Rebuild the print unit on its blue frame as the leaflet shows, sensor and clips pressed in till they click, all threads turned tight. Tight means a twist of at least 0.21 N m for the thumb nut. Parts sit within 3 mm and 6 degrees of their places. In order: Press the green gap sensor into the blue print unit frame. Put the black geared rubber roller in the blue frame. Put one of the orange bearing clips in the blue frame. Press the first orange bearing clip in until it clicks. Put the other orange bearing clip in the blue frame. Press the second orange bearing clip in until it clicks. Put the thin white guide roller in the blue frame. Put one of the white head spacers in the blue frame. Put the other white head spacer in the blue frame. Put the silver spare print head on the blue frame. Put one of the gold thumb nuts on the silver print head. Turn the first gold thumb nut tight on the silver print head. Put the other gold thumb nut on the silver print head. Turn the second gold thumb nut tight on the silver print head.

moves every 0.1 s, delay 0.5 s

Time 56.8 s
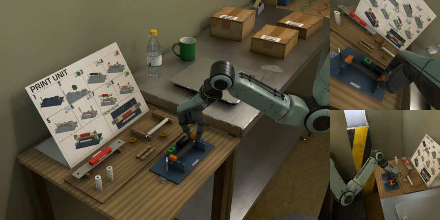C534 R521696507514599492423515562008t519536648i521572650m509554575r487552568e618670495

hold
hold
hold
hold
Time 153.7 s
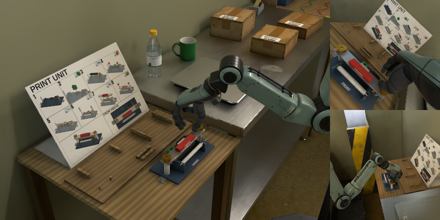C534 R518691511500600499409500542027t522536648i531582650m508582650r487548580e624671496

Rt493497500
hold
Rt493496500
R501500502t493496500
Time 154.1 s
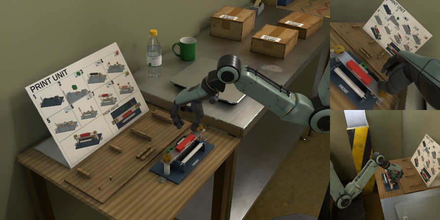C534 R516691512500600499409500542029t522534648i531582650m508582650r487548580e623671496

R500498502t492495500
R501494501
R501491501t492495500
R502491502t493496500
R501495501
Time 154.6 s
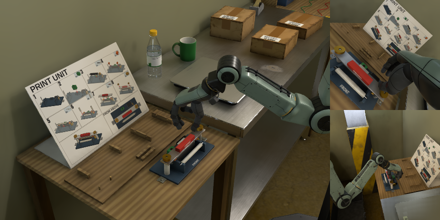C534 R516691512500600499409500542029t520534648i531582650m508582650r487548580e623671496

Rt505501500
Rt506502500
Rt506502500
R501500500500499500500
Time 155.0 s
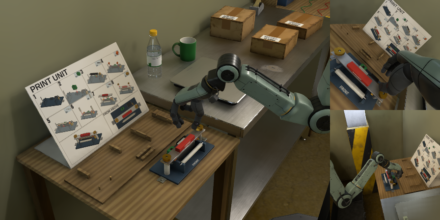C534 R516689512500600499409500542032t516531648i531582650m508582650r487548580e622670496

R504498500500494500500
R507497500501488500500
R510497501501479500500
R512499500500472500500
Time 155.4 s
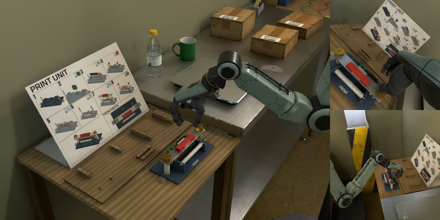C534 R516687512500600499409500542034t517529648i531582650m508582650r487548580e621670496

R513499500499468500500
R513501500499467500500
R512503501500468500500
R511506500500469500500
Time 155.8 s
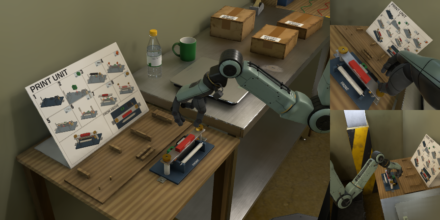C534 R518687512500600500406500533033t519530648i531582650m508582650r487548580e623671496

R508510500500476499500
R504513501500485499500m500499500
R502510500499493499500t500504500i500496500m500495500
R501504500t500507500i500493500m500492500
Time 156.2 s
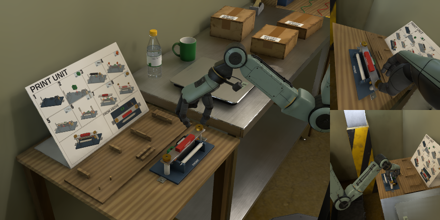C534 R523686512499600500401500486033t519530648i531582650m508582650r487548580e625671498

R500501500500500500500t500510500i500490500m500490500
Ri500493500m500499500
Rt500503498i499501499m500498498r500500499
Rt501513495i499497498m500493496r500500497
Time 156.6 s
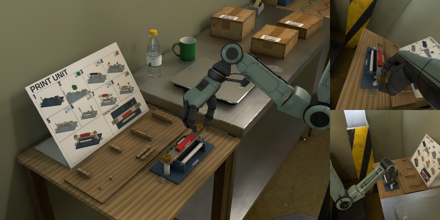C534 R527691512499600501413500451033t519530648i531582650m508582650r487548580e623670500

Rt502520493i498493497m500488495r500500496
R500500500500501500500t501515495i499494498m500491496
R500500500500513500500t501516495i499493498m499489496r500500497
R500500500500528500500r500500497
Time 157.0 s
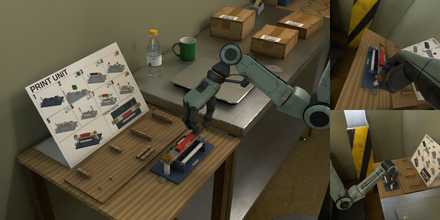C534 R527691512499600500414499450020t520536649i531574650m508576651r487548580e622670500

R500500500500534500500r500500497
R500500500501534500500t503517495r500501497
R501500500501533500500t505521493i499493498m500486495r500501497
R501500500500533500500t506524492i498491497m499485494r500501497
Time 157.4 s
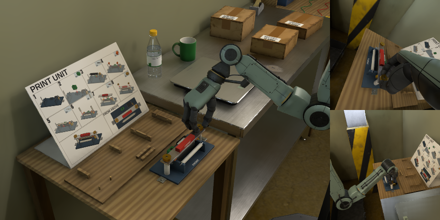C534 R527692512499600500413500450018t520538648i530574649m508576649r487549576e623670500

R500500500500533500500r500501497
R500500500501533500500t508523492m499485494
R501500501501534500500r500501498
R500500501500535500500
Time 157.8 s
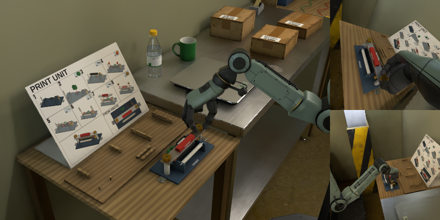C534 R527692512500600500400500495018t517538647i531573649m508576650r487549572e631671496

R501500501500536500500
R501500501500538499500t512523492r500501500
R501499501500529499500
R502499501500513499500t514522492
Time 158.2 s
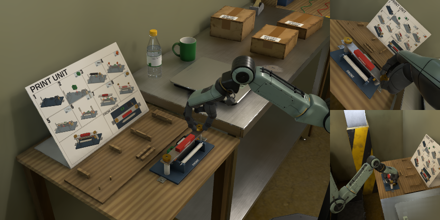C534 R527692511500600500410500544016t515540647i531573649m507576650r487550568e634671495

hold
hold
Rt511516495i498494498m500488495
R503499502t503505499i499498499m500496499
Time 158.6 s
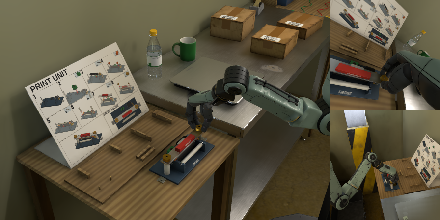C534 R526692511499600501446499584016t513540647i531572649m508576650r487551567e625671494

R503498502t499500500i500501500m500501500
Rt500499500
R502497501i499500500m500501500
R501497500499498500500t500499500m500501500
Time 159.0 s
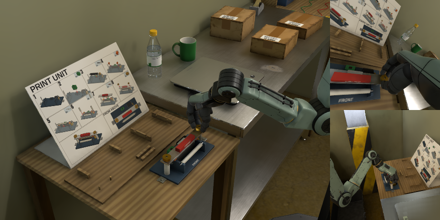C534 R526692511499600501455499589016t513539647i531572649m508577650r487552567e622671493

R501498500499485500500t500497500i499501499m500504500
R501500500500472499500t502494501i500504500r500498504
R501500500500466500500t504494501i500506500r500497507
R501500500500465500500t505496501i499506501r500497508
R500500500500465500500t504498501i499503501r500499507
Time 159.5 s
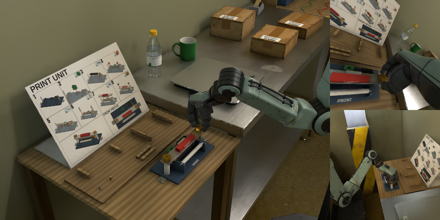C534 R527691512499600501456499590020t513537647i532575649m508578650r487552567e622670494

R499500500500466501500i500500501r500500505
R500500500499466501500i500499500
R500499501499467500500t501500500
R500501501500478501500r500500501
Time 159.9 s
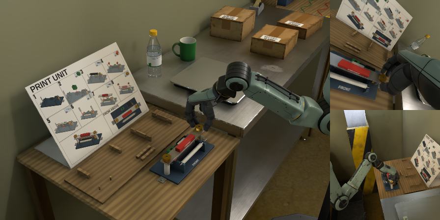C534 R527691512500600500432500573028t514534648i531579649m508582650r487550570e629671495

R499504500500492501500t501502500i500498500m500498500
Rt500505500i500495500m500495500
R500501500t500508500i500492500m500492500
Rt500510500i500490500m500494500
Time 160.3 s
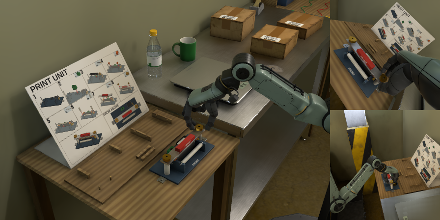C534 R527691512500600500403500522033t519530649i531582650m508582650r487549579e634671495

Rt500504500i500494500m500499500
Rt500503499i500498499m500497499
Rt501514495i499494497m500492496r500500497
Rt502524491i498489495m499487494r500500496
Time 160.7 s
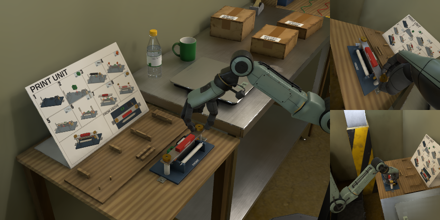C534 R527691512499600501400499503028t519533649i530580650m508580650r487549580e633671495

R501501500500501499500t503527490i498486495m499486494
R500500500500511500500r500500497
R500500500500524500500m500486494r500500497
R500500500500530500500r500500497
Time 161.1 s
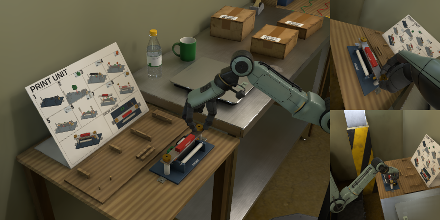C534 R527691512499600500400499503020t519537649i531575650m508576651r487549580e633671495

R500500500500532500500t507526491r500501497
R500500501500533500500t510526491m499484494r500501497
R500500501500534500500
R500500501500535499500t514526491i497490497r500501497
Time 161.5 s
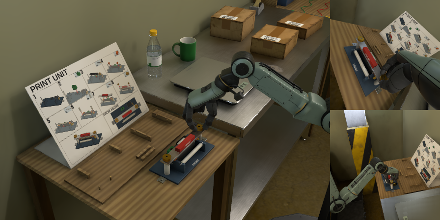C534 R527692512499600500401499516016t517539648i532573649m507575650r487549575e634671495

R500500500500536499500
R500500500500529499500t514526491i496488496r500501498
R501500500500515499500
hold
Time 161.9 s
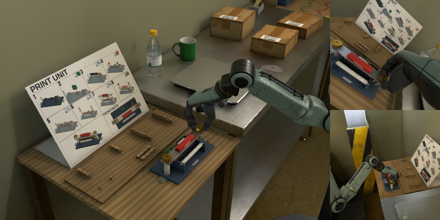C534 R527692512499600500420499560017t512539648i532572649m508577650r487550571e633671495

hold
Rt512521493i497492497m499486494r500501499
R502499501t505508498i499497499m500495498r500501500
Rt500499500i500501500m501500500r500499500
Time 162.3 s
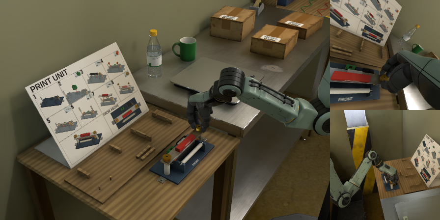C534 R526692511499600500455499589015t514539648i532571649m508576650r487551568e623671494

Rm501500500r500499501
Rt501499500m499500500
R502498501i499500500m499500500
R501491500t500498500i499501500m499502500
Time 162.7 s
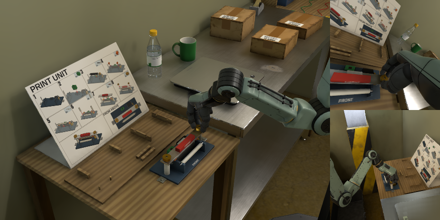C534 R526692511499600501455499589016t514539648i532572649m508576651r487552567e622670493

R501483500500499500500i499500499
R501478500501493502500t501495500i500504499m500504499r500499502
R500478500502488503500t504492500i500508500m501506499r500498506
R501480499502485504500t505490501i500511501m501509500r500499506
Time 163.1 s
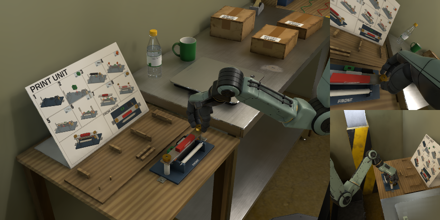C534 R527691512500600500456499590021t513537648i532575650m508578651r487551568e622670493

R501482499502484504500t504489501i499512501m500510500r500499507
R501484500502483504500t502489500i499512500m500510499r500499505
R501485500502483505500t501489500i499511500m500510499r500500504
R501484500502484505500t501489500i500511500m500511500r500500502
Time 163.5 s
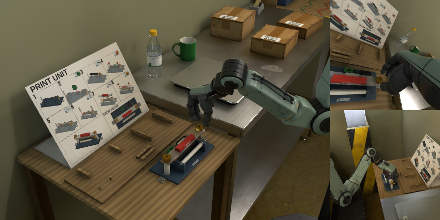C534 R527683512498600502450498587027t514534648i532577649m507581650r487550570e621670493

R501483500502485505500m500507500
R501484500501487504500m500503500r500500501
R501485500501489503500t500498500
R500491500501494502500
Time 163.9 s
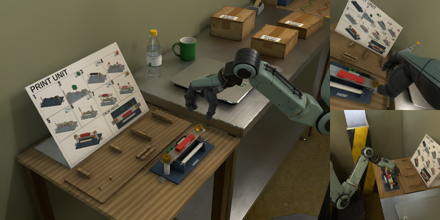C534 R527676512491600503430491571054t519520649i531593650m508594650r487548578e626671494

hold
hold
hold
hold
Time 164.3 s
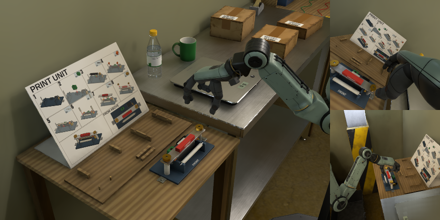C534 R527668512484599503417484554071t520511649i531601650m508602650r487548580e630671495

hold
hold
hold
hold
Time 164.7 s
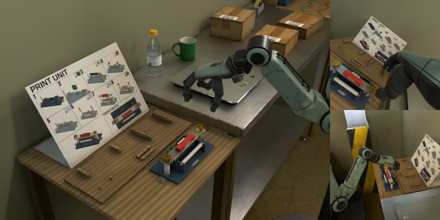C534 R527667512482598503416483551072t519510649i531601650m508602650r487549580e631671495

hold
hold
hold
hold
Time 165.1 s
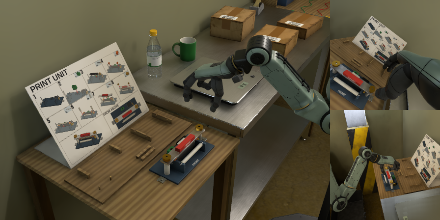C534 R527667512482598503416483551072t519510649i531601650m508602650r487549580e631671495

done
